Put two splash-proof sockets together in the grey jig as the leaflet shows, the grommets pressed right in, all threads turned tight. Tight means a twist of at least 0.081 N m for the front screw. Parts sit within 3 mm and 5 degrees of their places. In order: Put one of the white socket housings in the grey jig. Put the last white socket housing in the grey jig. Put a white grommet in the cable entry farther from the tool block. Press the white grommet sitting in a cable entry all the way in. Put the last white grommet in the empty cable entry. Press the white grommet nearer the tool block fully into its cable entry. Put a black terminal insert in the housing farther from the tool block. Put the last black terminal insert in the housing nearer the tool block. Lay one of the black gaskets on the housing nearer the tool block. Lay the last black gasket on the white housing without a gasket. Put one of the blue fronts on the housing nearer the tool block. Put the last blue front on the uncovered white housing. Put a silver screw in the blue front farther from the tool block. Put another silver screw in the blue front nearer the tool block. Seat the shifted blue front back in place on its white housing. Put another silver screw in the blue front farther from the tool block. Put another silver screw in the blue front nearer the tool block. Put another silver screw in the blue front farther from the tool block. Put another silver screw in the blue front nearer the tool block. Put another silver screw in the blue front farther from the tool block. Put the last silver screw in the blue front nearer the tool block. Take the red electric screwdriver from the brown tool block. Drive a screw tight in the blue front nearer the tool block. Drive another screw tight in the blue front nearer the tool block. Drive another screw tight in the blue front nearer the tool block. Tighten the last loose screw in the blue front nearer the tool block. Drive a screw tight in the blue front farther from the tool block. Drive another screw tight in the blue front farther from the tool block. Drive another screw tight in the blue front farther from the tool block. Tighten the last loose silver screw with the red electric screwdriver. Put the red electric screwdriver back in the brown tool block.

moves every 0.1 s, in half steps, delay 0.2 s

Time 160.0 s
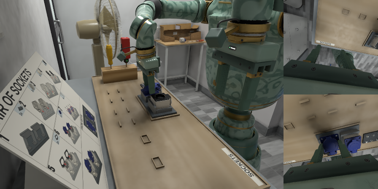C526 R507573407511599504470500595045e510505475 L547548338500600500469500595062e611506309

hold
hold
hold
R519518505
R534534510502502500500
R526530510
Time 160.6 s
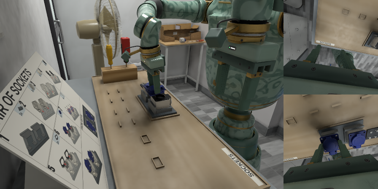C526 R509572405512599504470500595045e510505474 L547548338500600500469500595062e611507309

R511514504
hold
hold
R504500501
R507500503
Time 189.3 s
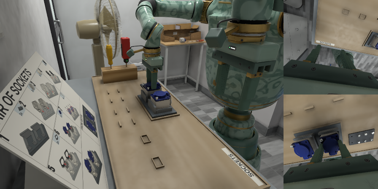C526 R507579430500600500469500595053e505504499 L547548338500600500469500595062e611507309

hold
R502488500
R502472500
R496462521500512500500
R486466557500530500500
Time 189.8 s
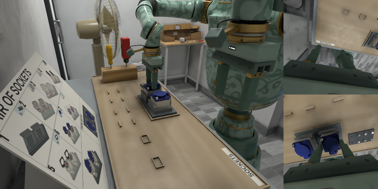C526 R508576429500600500469500595054e505502499 L547548338500600500469500595062e611507309

R479480589500546500500
R476492604500554500500
R476498606500556498463
R474500606502556500500
R478510602502554500500
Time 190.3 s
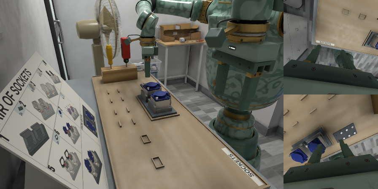C526 R502571451500600499508501600054e508500521 L547548338500600500469500595062e611507309

R479526589502548500500
R485544564500534500500
R492560534500518500500
R496564513502508500500
R499558504
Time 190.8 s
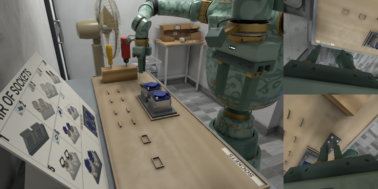C526 R498580470500600499543501590017e514506538 L547548338500600500469500595062e611507309

R500540502
hold
R502502500
hold
hold
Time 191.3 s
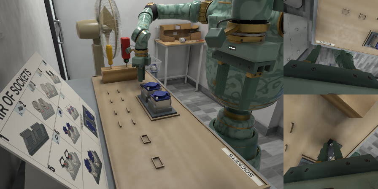C526 R498589471500600500544500590017e513510537 L547548338500600500469500595062e611507309

R502514500
R502526500
R500520500
R500506500
hold
hold
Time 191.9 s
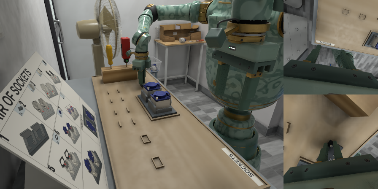C526 R498593471500600500544500590017e513512536 L547548338500600500469500595062e611507309

R500500502498498500483
hold
R500498500500500500500
hold
hold
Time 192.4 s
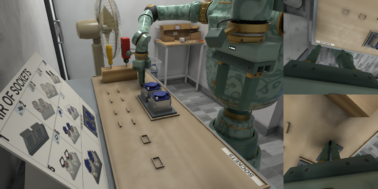C526 R498593471500600499543500590008e513512537 L547548338500600500469500595062e611507309

hold
R502476502
R502450500
R501424496
R504412487
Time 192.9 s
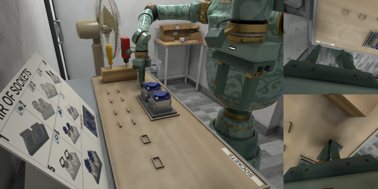C526 R498588471500600500544500590008e513510537 L547548338500600500469500595062e611507309

R508412464
R511426439
R513454414
R515482400
R515498394
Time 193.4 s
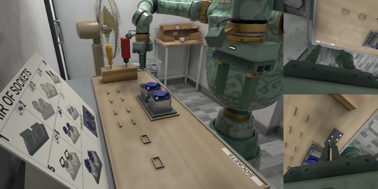C526 R500568459500600500544500590008e510500528 L547548338500600500469500595062e611507309

R515500394
R515500394
R515500394
R515500394
R515502400
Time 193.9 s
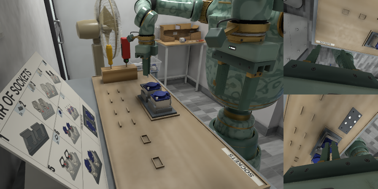C526 R503568431500600501544499590008e506500501 L547548338500600500469500595062e611507309

R511510417
R507518440
R504528467
R502532487
R500524498
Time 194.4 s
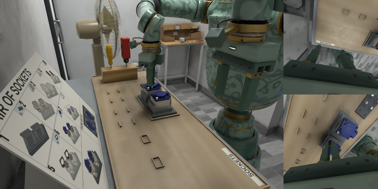C526 R506572411500600501544500590008e508503482 L547548338500600500469500595062e611507309

hold
hold
hold
R500502502
R498506502
R498508500
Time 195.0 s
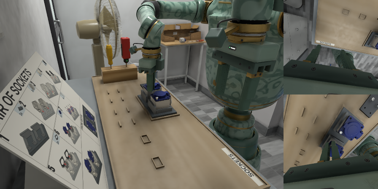C526 R506575411500600500544500590008e508506482 L547548338500600500469500595062e611507309

R500506500
R502504502
R505502503
hold
R502502502
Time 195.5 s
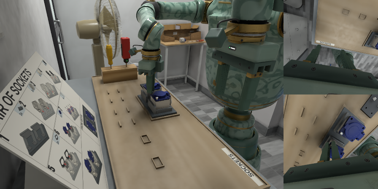C526 R506577411500600500544500590008e508507482 L547548338500600500469500595062e611507309

R500504500
R500506500
hold
hold
hold
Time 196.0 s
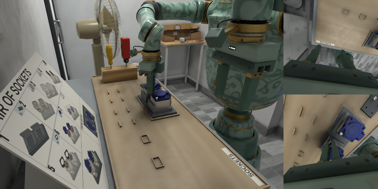C526 R506578411500600500544500590008e508507482 L547548338500600500469500595062e611507309

R500500500500500500510
hold
hold
hold
R502490502
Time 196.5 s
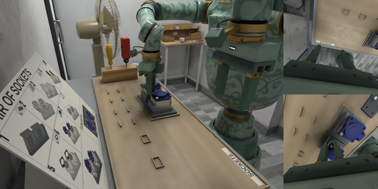C526 R506578411500600500544500590018e508507482 L547548338500600500469500595062e611507309

R502476502
R500468520e494490525
R498472555e488488557
R499482586
R498490602
R499496606
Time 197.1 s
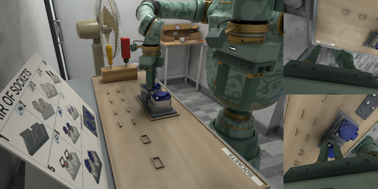C526 R506572419500600500544500590018e506504492 L547548338500600500469500595062e611507309

R499500608
R499500608
R499500608
R499502608
R499504606
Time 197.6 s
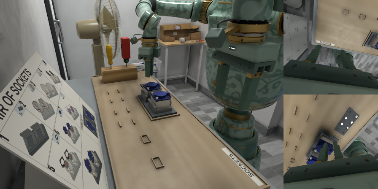C526 R505571446500600499544501590018e507502520 L547548338500600500469500595062e611507309

R497514598
R499528584
R500546559
R499560531
R500564512
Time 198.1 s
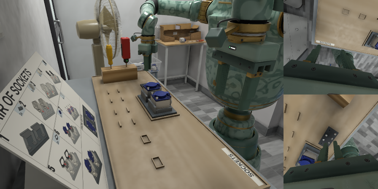C526 R505576471500600499544501590018e515505541 L547548338500600500469500595062e611507309

R500554502
R500536500
R500516500
hold
hold
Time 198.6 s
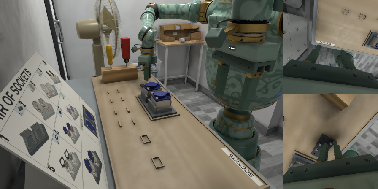C526 R505589473500600500544500590018e515511541 L547548338500600500469500595062e611507309

R502512500
R502524500
R502520500
hold
R500500500
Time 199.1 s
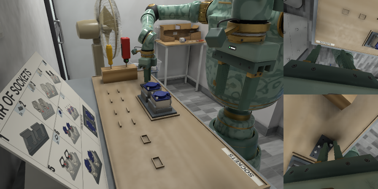C526 R505592473500600500544500590018e515512540 L547548338500600500469500595062e611507309

R500500500500502502482
hold
R502498502500500500500
hold
hold
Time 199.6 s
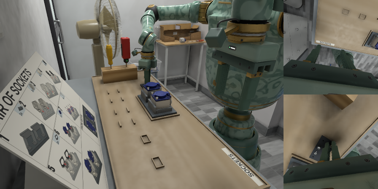C526 R505593473500600500544500590008e515513540 L547548338500600500469500595062e611507309

R500500500
hold
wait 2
R502484500
R501468496
R496460466
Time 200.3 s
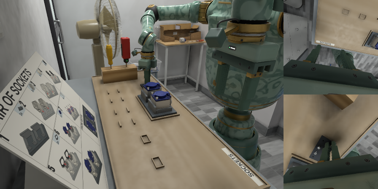C526 R505592473500600500544500590008e515512540 L547548338500600500469500595062e611507309

R490460431
R488460409
R487460407
R489458406
R490458408
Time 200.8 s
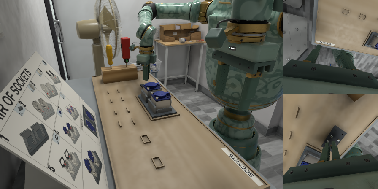C526 R502581456500600501544500590008e508507525 L547548338500600500469500595062e611507309

R489464417
R489472429
R493488450
R497504470
R499508486
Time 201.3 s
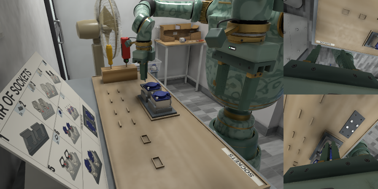C526 R499574436500600500544500590008e505504506 L547548338500600500469500595062e611507309

hold
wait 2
R500500502
hold
R498500502
hold
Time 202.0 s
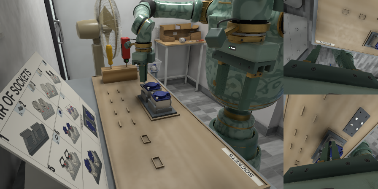C526 R499575434500600500544500590008e505505504 L547548338500600500469500595062e611507309

R500498502
hold
hold
R502504500
R502508500
R502508500
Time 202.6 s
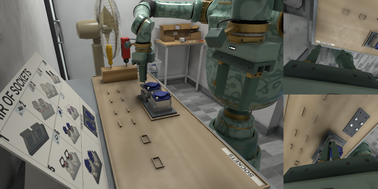C526 R499575434500600500544500590008e505505504 L547548338500600500469500595062e611507309

R502506500
hold
R500504498500498498500
R500506498
R500508498500500500500
R502506500
